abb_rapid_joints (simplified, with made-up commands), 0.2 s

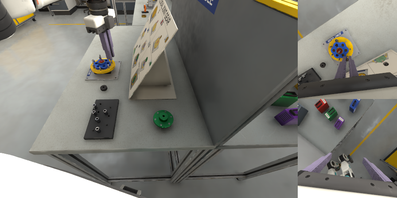R joints 154 69 -115 113 -55 114 -93, 310 -340 230, 0 0 -100, -64 -77 0, 128. L joints 107 31 -111 47 -71 92 -82, 610 333 78, 0 0 -100, 100 -9 0, 11. Torso joints 241. Base. Head 15 49. Camera 145 21 386, 63 17 -76, 27 -96 0
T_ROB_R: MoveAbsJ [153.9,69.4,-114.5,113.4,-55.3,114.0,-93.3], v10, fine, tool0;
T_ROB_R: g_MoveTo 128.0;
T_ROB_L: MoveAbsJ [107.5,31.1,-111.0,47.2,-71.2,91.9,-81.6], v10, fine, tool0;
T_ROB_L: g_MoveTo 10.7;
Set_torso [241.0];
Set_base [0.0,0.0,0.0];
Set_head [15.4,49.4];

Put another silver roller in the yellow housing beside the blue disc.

T_ROB_L: MoveAbsJ [107.0,31.3,-111.0,47.6,-71.4,91.3,-81.4], v30, fine, tool0;
T_ROB_L: g_MoveTo 0.0;
Set_base [-0.1,0.1,0.0];
